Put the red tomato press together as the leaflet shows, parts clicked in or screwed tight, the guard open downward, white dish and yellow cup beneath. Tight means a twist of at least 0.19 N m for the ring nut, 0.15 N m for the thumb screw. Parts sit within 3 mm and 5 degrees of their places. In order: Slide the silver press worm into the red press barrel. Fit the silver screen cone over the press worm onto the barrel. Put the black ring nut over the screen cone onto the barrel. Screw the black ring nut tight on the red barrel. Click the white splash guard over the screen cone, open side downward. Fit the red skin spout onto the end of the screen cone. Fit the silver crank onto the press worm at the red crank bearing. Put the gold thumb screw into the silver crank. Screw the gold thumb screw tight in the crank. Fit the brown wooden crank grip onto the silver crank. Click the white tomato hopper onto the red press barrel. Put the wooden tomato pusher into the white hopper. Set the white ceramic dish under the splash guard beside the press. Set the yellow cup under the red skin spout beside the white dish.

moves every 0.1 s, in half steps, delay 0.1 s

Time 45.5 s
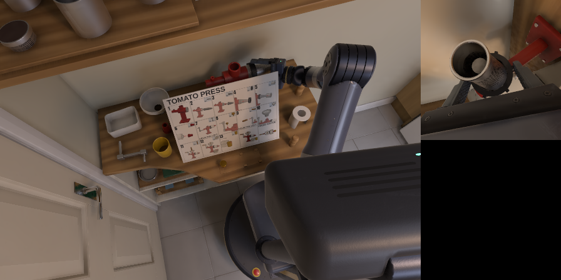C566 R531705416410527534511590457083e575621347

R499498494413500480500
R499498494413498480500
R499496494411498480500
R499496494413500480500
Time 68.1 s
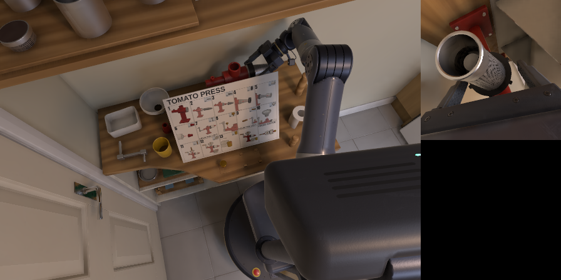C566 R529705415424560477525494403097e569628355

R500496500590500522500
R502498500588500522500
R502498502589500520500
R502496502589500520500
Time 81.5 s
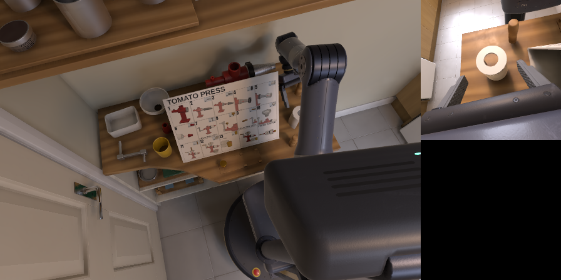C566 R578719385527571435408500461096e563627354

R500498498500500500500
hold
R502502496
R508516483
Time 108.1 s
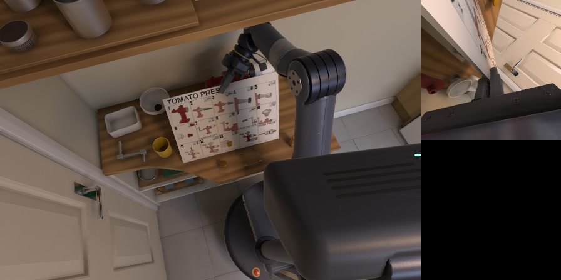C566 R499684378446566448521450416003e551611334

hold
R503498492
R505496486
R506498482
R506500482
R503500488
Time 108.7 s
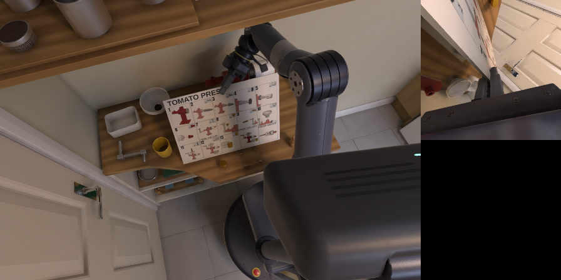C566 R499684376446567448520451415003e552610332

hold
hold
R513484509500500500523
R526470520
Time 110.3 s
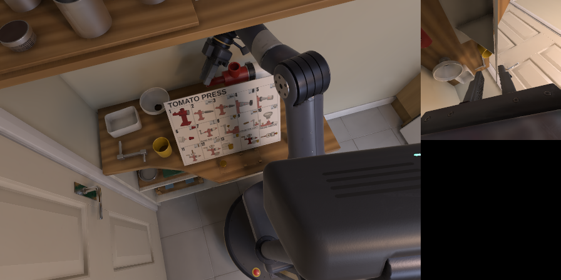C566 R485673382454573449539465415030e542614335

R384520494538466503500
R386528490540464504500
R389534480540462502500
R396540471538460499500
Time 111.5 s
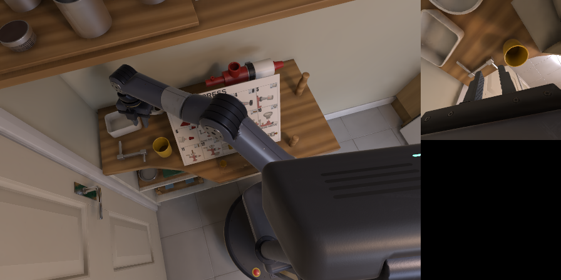C566 R422706356492599488598506484030e500634322

R476590428515458493500
R478584434514460495500
R488550459510476497500
R499514486
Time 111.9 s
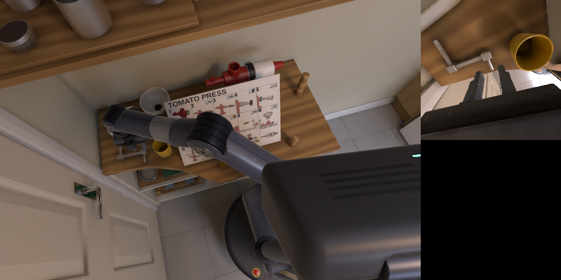C566 R416725341499600498599501516030e492640313

hold
hold
hold
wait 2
R502496502
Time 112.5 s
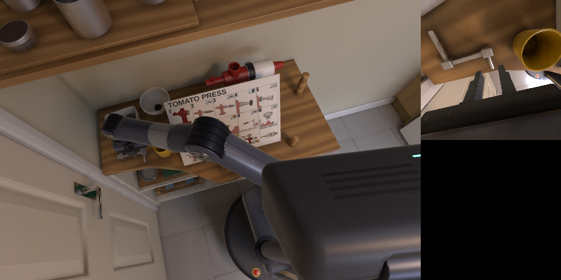C566 R416727339500600500598500519030e491641312

hold
hold
hold
R502526498500498500500
R502552498
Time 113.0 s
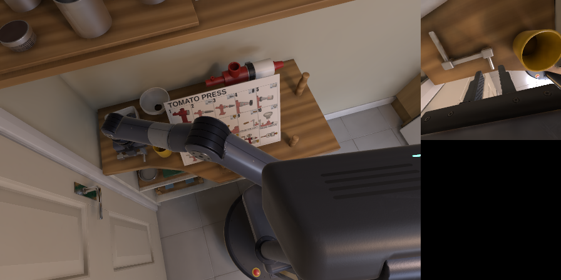C566 R416727340500600500598500519030e491641312

R502560498
R502556498500500502500
R502546498
R502528500
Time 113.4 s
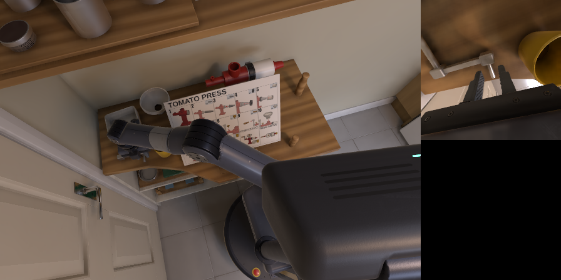C566 R416740339500600500598500520030e488646313

R504512500
R502504500
hold
R502498498500500500470
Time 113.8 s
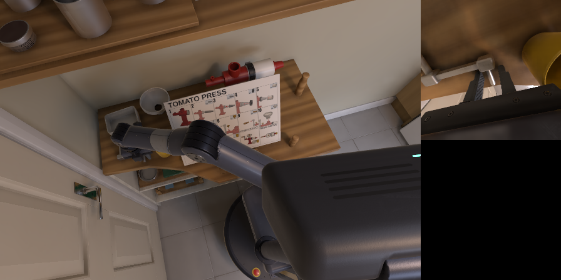C566 R416744339500600500598500520030e488648314

hold
hold
hold
hold
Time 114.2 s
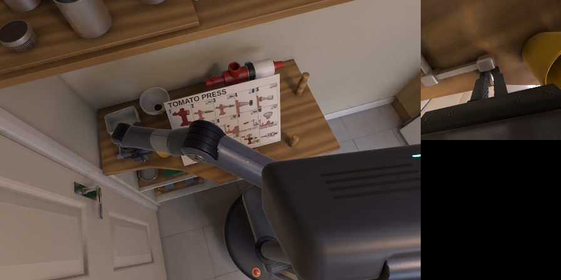C566 R416744339500600500598500520012e488648314

hold
R502494500
R502480500
R502466500
R502458500
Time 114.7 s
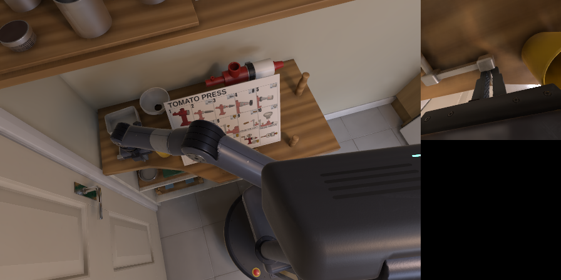C566 R416742339500600500598500520009e488647313

R502460500
R502472500
R502488498
hold
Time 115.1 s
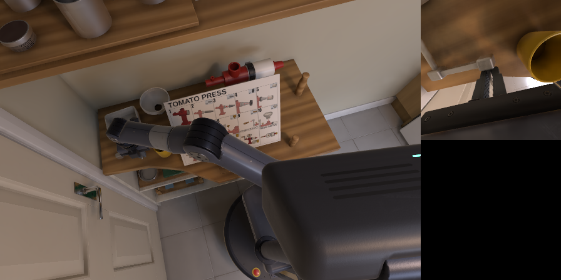C566 R416735339500600500598500520009e490644313

hold
R517452508500512498500
R533406517499524494500
R539392532497536494500
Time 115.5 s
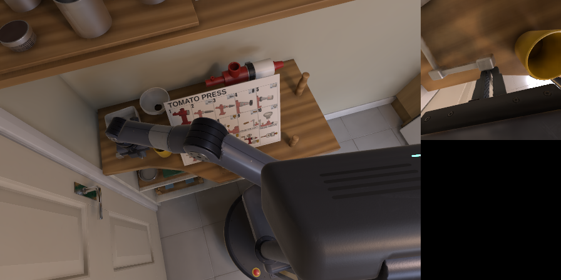C566 R417731340501600500599499516009e491642313

R538404544497544494500
R539412556497550494500
R539424562497554494500
R540436566497554494500
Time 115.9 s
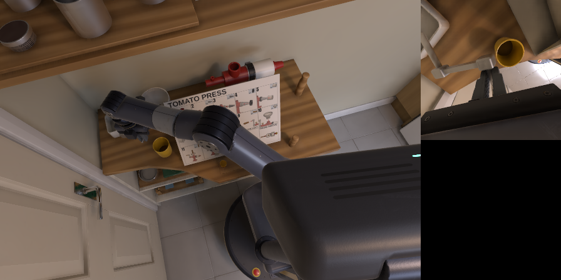C566 R425710349505600496599494484009e497634317

R542446566497552494500
R546454566497554494500
R551464561495552493500
R557476553493552493500
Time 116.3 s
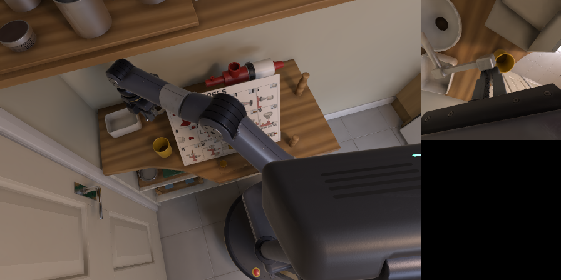C566 R434698364508599490583488446009e501635325

R564484544493552491500
R574490527491550487500
R581494511487548485500
R589496498486548483500
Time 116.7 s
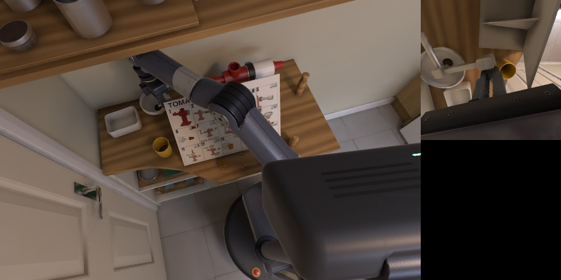C566 R448695374509598480554478419009e508633332

R585498492487546483500
R553496493493528489500
R518496498498508496500
R502498498
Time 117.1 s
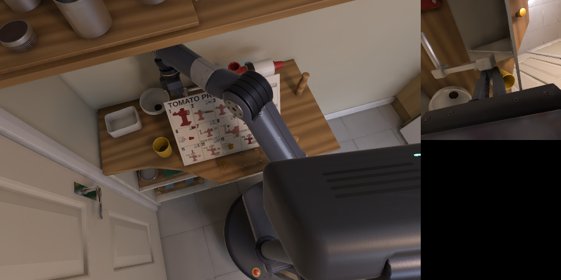C566 R464694374512594468524466409009e516627334

hold
R502496500502500498500
R505490507503498494500
R505488511503498492500
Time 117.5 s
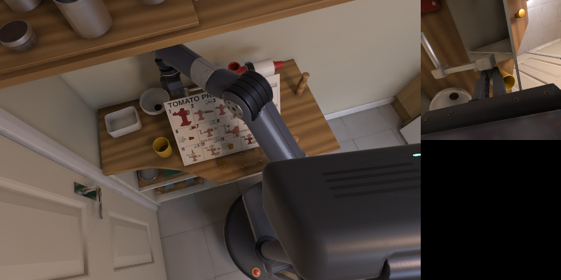C566 R464694374513594468523466409009e516627334

R505492507503498494500
hold
hold
R510496503500500500500
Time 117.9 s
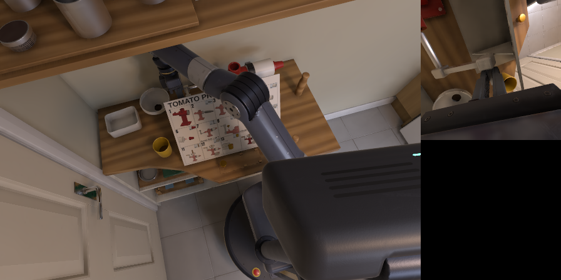C566 R464693376517594470523466409009e515629334

R518496506
R524496506500500502500
R530496507
R539498508
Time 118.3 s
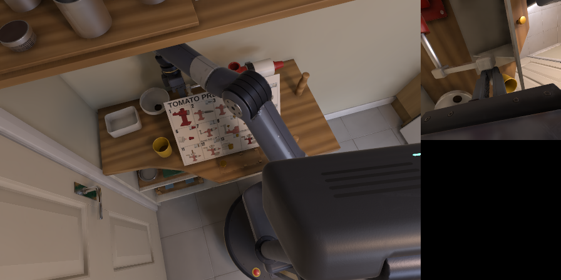C566 R466693376517594469524466409009e516627335

R543498508
R549496510
R549496510
R532498507
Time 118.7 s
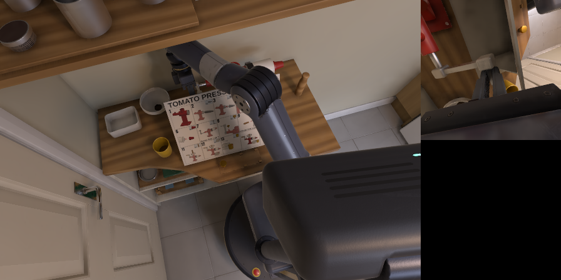C566 R476693379516594469524466409009e522623334

R512496501
R504496498500500498500
hold
hold
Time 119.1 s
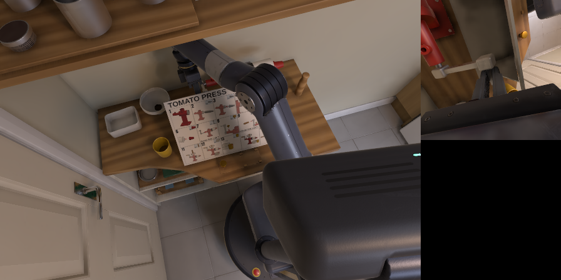C566 R480693380516594469523466409009e524622334

R499484512516500503500
R496470524531500509500
R493466530537500511500
R493470534535500509500
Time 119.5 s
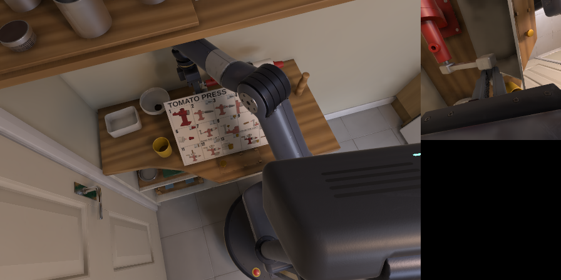C566 R479690383514597480524477406010e526619331

R492472539535500509500
R492476541535498511500
R492480543537498509500
R492486543537500509500
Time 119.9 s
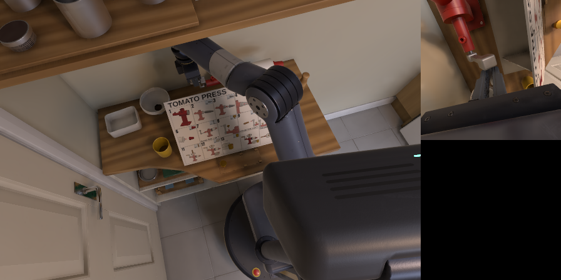C566 R477684391507600505525504403010e529614325

R492490543535500509500
R494490544533500509500
R505494531524500504500
R517496516512498497500
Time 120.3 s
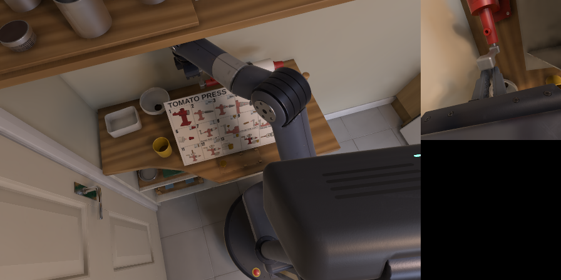C566 R474682400500595531523530407010e531611322

R526496506505500494500
R528496505503500492500
R526498504
hold
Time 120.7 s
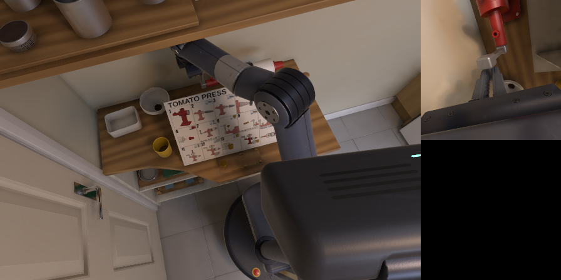C566 R476681402501593537524535410009e533609320

hold
R506502499498500498500
R494502495498500504500
R494502497498498504500
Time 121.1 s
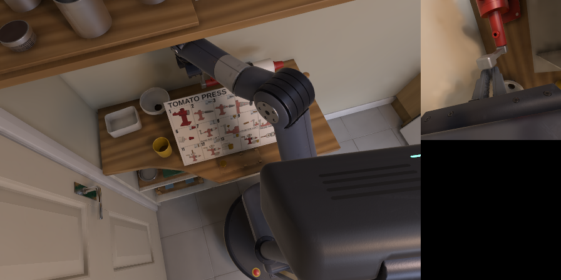C566 R476681402501593536523535409009e533610320

R498500498
hold
hold
R494500495
R488500495
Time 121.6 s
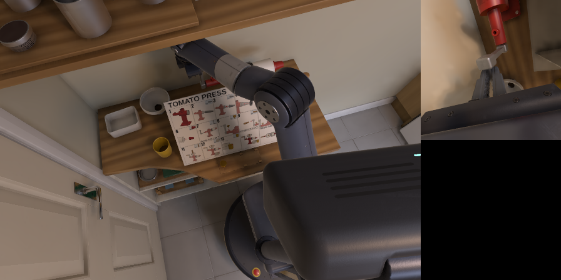C566 R475681402500593536524535409009e533610321

R500498498
R518498502500500500500
R528498505500502498500
R526498504500502496500
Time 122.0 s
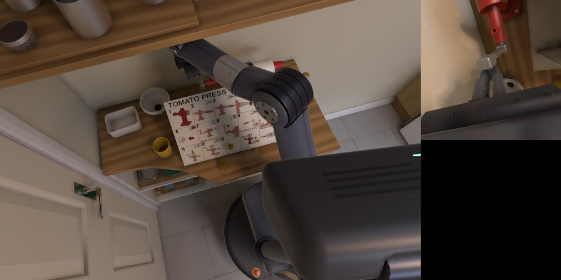C566 R475682402500593536524535409009e532610321

R528498505501500492500
R532500505501500490500
R530502505
R528502505
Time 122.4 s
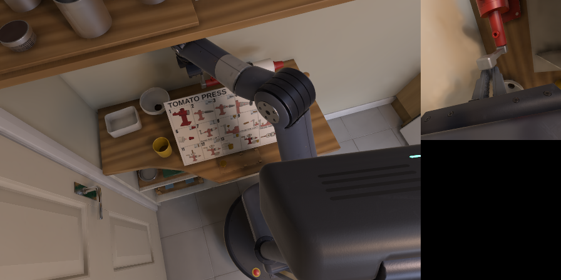C566 R476681403500593536523535409009e533609320

hold
hold
R508502501498498498500
R496502498498498502500
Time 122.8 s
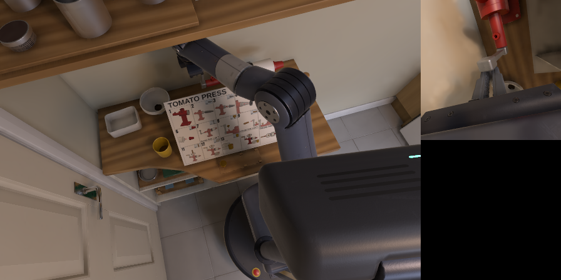C566 R477681403501593536523535409009e534609320

R494502497500500504500
R498502498500500502500
hold
R502500498
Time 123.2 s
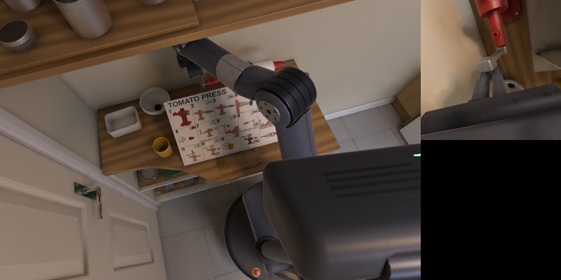C566 R476681403499594535523535409009e533610321

hold
R494500495
R488500495
R502498498500500500500
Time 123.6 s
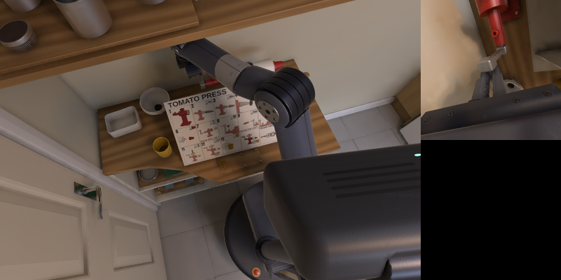C566 R475682402500594535523534409009e533610321

R522498504500500500500
R530496507500500498500
R526498504501500494500
R532498505
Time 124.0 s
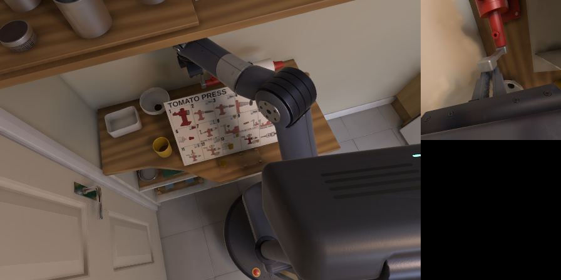C566 R477681403499594535523534409009e533610321

R537500507501500490500
R537502507
hold
hold
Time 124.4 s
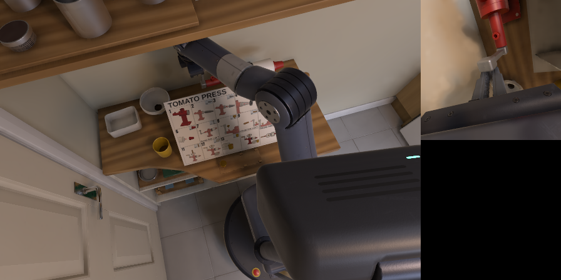C566 R477681403499593536524535409009e534609320

R524502504501500492500
R514502501501500494500
R504502498500500498500
R498502498498500500500
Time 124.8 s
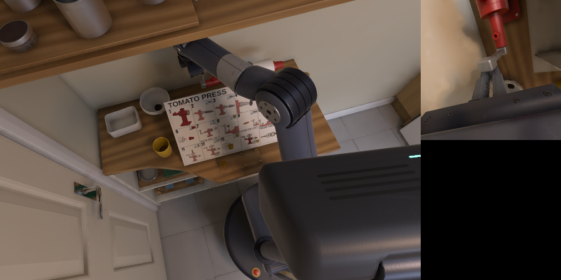C566 R477681403499594535523535409009e534609320

R498502498
R498502498500500500500
hold
hold
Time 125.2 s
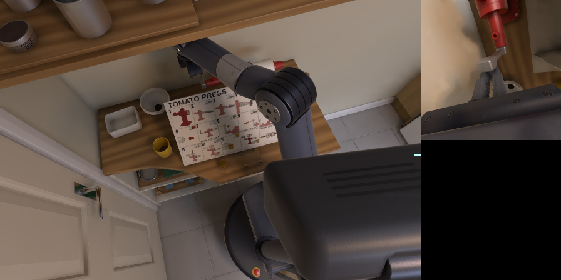C566 R477681403500594535523534409009e533610321

R502500500
R506500501500500504513
hold
hold
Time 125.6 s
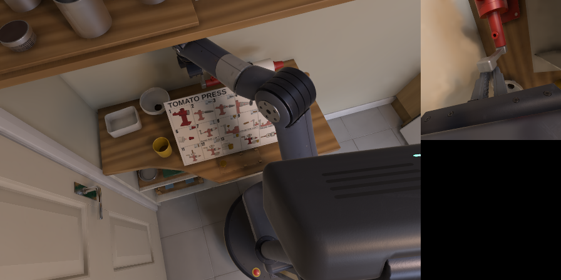C566 R477682403500594535523534409011e533610321

hold
R504494498
R505476490
R505460484
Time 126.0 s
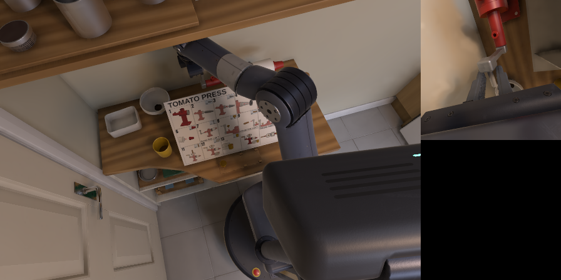C566 R477681402499594535523534409022e533609321

R505470488
R502488496
hold
hold
